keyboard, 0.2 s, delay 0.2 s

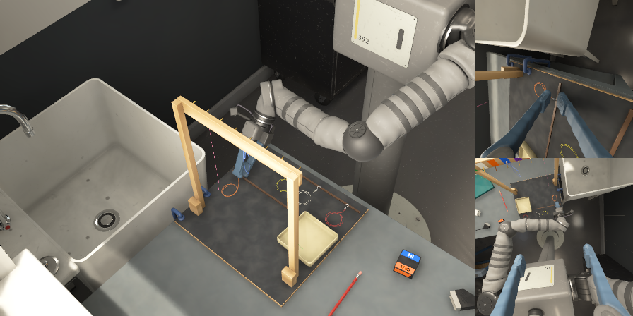R 60 701 1096, 0 100 0, -72 0 69, 124. L -96 1287 1012, -42 79 -45, 53 62 58, 14. Camera 2097, -6 77 64, 100 8 0

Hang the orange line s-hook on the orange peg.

L> x8
